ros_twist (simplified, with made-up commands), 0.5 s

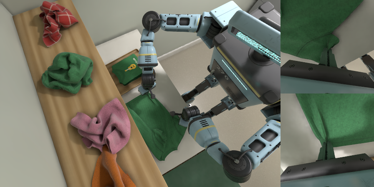R 457 -232 16, 0 1 -100, 99 14 0, 3. L 349 43 16, -1 -1 -100, -78 -63 2, 3. Base. Camera 683 82 1044, -17 -30 -94, -88 48 0

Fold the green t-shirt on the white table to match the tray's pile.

right_twist: {linear: {x: -0.005, y: -0.004, z: 0.012}, angular: {x: -0.02, y: 0.00, z: 0.21}}
right_gripper: {position: 0.000}
left_twist: {linear: {x: -0.077, y: -0.028, z: 0.016}, angular: {x: 0.02, y: 0.00, z: 0.22}}
left_gripper: {position: 0.001}
cmd_vel: {linear: {x: 0.000, y: 0.000}, angular: {z: 0.000}}
